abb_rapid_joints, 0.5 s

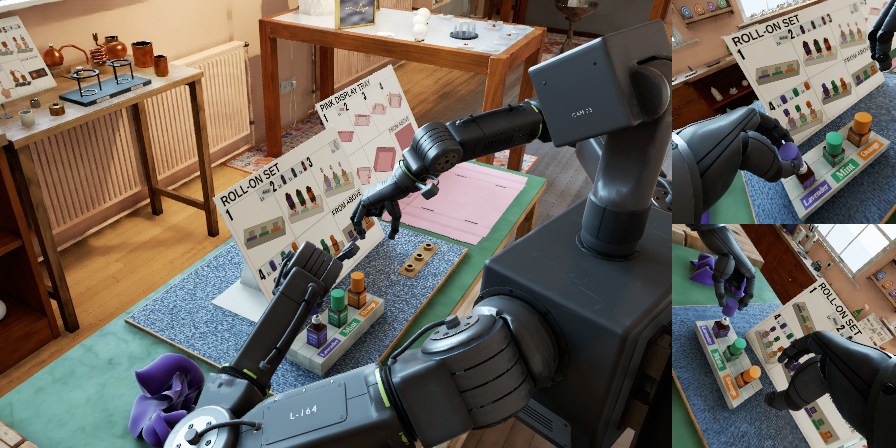R joints 105 46 -102 118 76 -54 39, 492 -78 1071, 0 0 -100, 77 64 0, 41, tips 12 12 105, 20 66 106, 6 67 106, -8 34 55, -18 33 50. L joints 51 49 -56 129 42 -74 81, 482 95 1011, 3 -42 -91, -100 -6 0, 19, tips 13 -22 105, 21 -54 105, 5 -53 105, -8 -36 47, -18 -35 42. Torso joints 760. Base. Camera -168 626 1678, 63 -57 -52, -67 -74 0
T_ROB_R: MoveAbsJ [104.6,46.3,-101.7,117.9,76.0,-53.7,38.9], vmax, fine, tool0;
T_ROB_R: g_MoveTo 41.4;
T_ROB_R: Set_thumb [12.3,12.5,104.8];
T_ROB_R: Set_index [20.0,66.1,105.5];
T_ROB_R: Set_middle [5.7,66.9,105.6];
T_ROB_R: Set_ring [-8.1,34.1,55.3];
T_ROB_R: Set_little [-17.9,32.5,50.0];
T_ROB_L: MoveAbsJ [50.6,49.4,-56.1,128.5,41.7,-73.8,80.7], vmax, fine, tool0;
T_ROB_L: g_MoveTo 18.9;
T_ROB_L: Set_thumb [12.7,-22.2,104.5];
T_ROB_L: Set_index [20.6,-53.9,105.4];
T_ROB_L: Set_middle [4.8,-53.3,105.1];
T_ROB_L: Set_ring [-8.3,-35.9,47.1];
T_ROB_L: Set_little [-18.1,-35.1,42.4];
Set_torso [759.8];
Set_base [0.0,0.0,0.0];

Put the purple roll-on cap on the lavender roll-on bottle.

T_ROB_R: MoveAbsJ [104.6,46.3,-101.7,118.0,75.9,-53.6,39.0], vmax, fine, tool0;
T_ROB_R: g_MoveTo 41.6;
T_ROB_R: Set_thumb [12.5,12.5,104.8];
T_ROB_R: Set_index [20.0,66.3,105.5];
T_ROB_R: Set_middle [5.6,66.9,105.5];
T_ROB_R: Set_ring [-8.2,34.1,54.9];
T_ROB_R: Set_little [-17.7,32.5,50.0];
T_ROB_L: MoveAbsJ [52.4,49.4,-59.8,128.5,40.8,-72.3,82.7], vmax, fine, tool0;
T_ROB_L: g_MoveTo 4.4;
T_ROB_L: Set_thumb [13.7,-36.5,100.6];
T_ROB_L: Set_index [19.4,-47.0,103.6];
T_ROB_L: Set_middle [4.4,-46.9,102.8];
T_ROB_L: Set_ring [-8.4,-36.1,47.1];
T_ROB_L: Set_little [-17.6,-34.7,42.7];
Set_base [0.0,0.1,0.0];
